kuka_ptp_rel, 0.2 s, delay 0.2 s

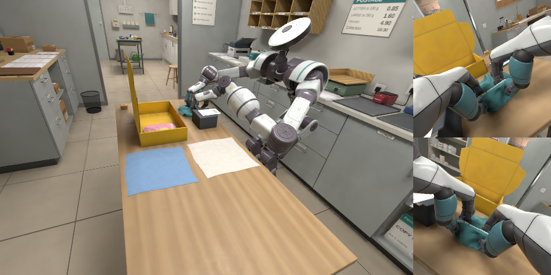R joints 90 54 -53 128 45 -71 60, 706 -126 26, 13 23 -96, 98 14 17, 2, tips 21 50 151, 28 73 154, 6 72 153. L joints 98 33 -63 123 35 -85 71, 708 -45 26, 13 -22 -97, -98 14 -16, 4, tips 23 -48 151, 29 -73 154, 6 -72 153. Torso joints 287. Base. Camera 1143 1017 525, -37 -77 -52, -92 39 7

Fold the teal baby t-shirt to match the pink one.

R: PTP_REL {A1 1.88, A2 -0.01, A3 -0.16, A4 -0.05, A5 0.90, A6 -0.62, A7 -0.13}
R: GRIP(0.0)
L: PTP_REL {A1 1.78, A2 -0.09, A3 0.21, A4 -0.26, A5 1.69, A6 -0.57, A7 0.05}
L: GRIP(0.0)
